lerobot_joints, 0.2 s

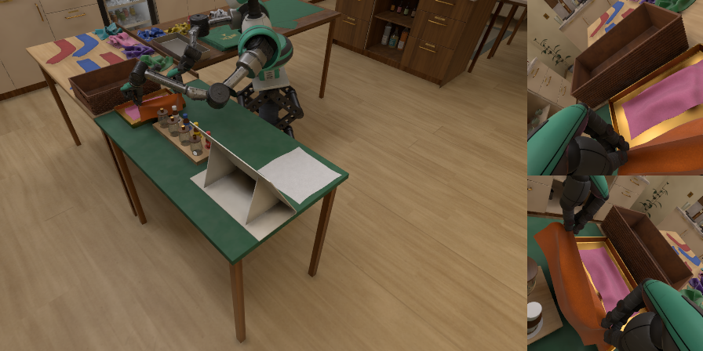R joints 96 -13 -90 78 54 -103 108, 452 181 944, -1 1 -100, 93 -36 -1, 0, tips 14 37 125, 25 49 125, 7 50 126, -10 43 56, -22 42 51. L joints 62 41 -29 75 72 -81 -32, 621 282 948, 0 0 -100, -70 71 0, 0, tips 18 -40 124, 26 -50 126, 6 -43 122, -10 -43 56, -22 -42 51. Torso joints 232. Base. Camera 218 1700 1792, -10 -72 -69, -99 12 2
{"right_j1.pos": 96.4, "right_j2.pos": -13.2, "right_j3.pos": -90.1, "right_j4.pos": 77.9, "right_j5.pos": 54.1, "right_j6.pos": -102.7, "right_j7.pos": 108.3, "right_grip.pos": 0, "right_thumb_x.pos": 13.8, "right_thumb_y.pos": 37.3, "right_thumb_z.pos": 124.9, "right_index_x.pos": 25.0, "right_index_y.pos": 48.5, "right_index_z.pos": 125.2, "right_middle_x.pos": 6.9, "right_middle_y.pos": 50.3, "right_middle_z.pos": 126.1, "right_ring_x.pos": -9.8, "right_ring_y.pos": 42.9, "right_ring_z.pos": 55.7, "right_little_x.pos": -21.8, "right_little_y.pos": 41.8, "right_little_z.pos": 51.1, "left_j1.pos": 61.6, "left_j2.pos": 41.1, "left_j3.pos": -28.6, "left_j4.pos": 75.0, "left_j5.pos": 72.0, "left_j6.pos": -81.3, "left_j7.pos": -32.0, "left_grip.pos": 0, "left_thumb_x.pos": 17.6, "left_thumb_y.pos": -40.3, "left_thumb_z.pos": 124.2, "left_index_x.pos": 25.9, "left_index_y.pos": -49.7, "left_index_z.pos": 125.6, "left_middle_x.pos": 5.7, "left_middle_y.pos": -43.0, "left_middle_z.pos": 122.2, "left_ring_x.pos": -10.0, "left_ring_y.pos": -42.9, "left_ring_z.pos": 56.0, "left_little_x.pos": -21.7, "left_little_y.pos": -41.5, "left_little_z.pos": 50.9, "t1.pos": 231.9, "forward.pos": 0.0, "left.pos": 0.0, "turn_left.pos": 0.0}

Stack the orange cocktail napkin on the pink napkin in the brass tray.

{"right_j1.pos": 96.4, "right_j2.pos": -11.3, "right_j3.pos": -89.7, "right_j4.pos": 78.5, "right_j5.pos": 54.2, "right_j6.pos": -103.6, "right_j7.pos": 109.1, "right_grip.pos": 0, "right_thumb_x.pos": 20.1, "right_thumb_y.pos": 74.9, "right_thumb_z.pos": 106.1, "right_index_x.pos": 17.4, "right_index_y.pos": 31.0, "right_index_z.pos": 117.1, "right_middle_x.pos": 4.0, "right_middle_y.pos": 32.8, "right_middle_z.pos": 114.7, "right_ring_x.pos": -10.8, "right_ring_y.pos": 42.6, "right_ring_z.pos": 55.8, "right_little_x.pos": -21.5, "right_little_y.pos": 41.8, "right_little_z.pos": 51.2, "left_j1.pos": 63.4, "left_j2.pos": 39.1, "left_j3.pos": -29.7, "left_j4.pos": 73.1, "left_j5.pos": 70.8, "left_j6.pos": -81.2, "left_j7.pos": -31.6, "left_grip.pos": 0, "left_thumb_x.pos": 19.8, "left_thumb_y.pos": -74.3, "left_thumb_z.pos": 105.9, "left_index_x.pos": 17.2, "left_index_y.pos": -30.5, "left_index_z.pos": 116.1, "left_middle_x.pos": 4.0, "left_middle_y.pos": -33.1, "left_middle_z.pos": 115.8, "left_ring_x.pos": -10.4, "left_ring_y.pos": -42.4, "left_ring_z.pos": 56.0, "left_little_x.pos": -21.2, "left_little_y.pos": -41.1, "left_little_z.pos": 51.2, "t1.pos": 231.9, "forward.pos": 0.0, "left.pos": 0.0, "turn_left.pos": 0.0}
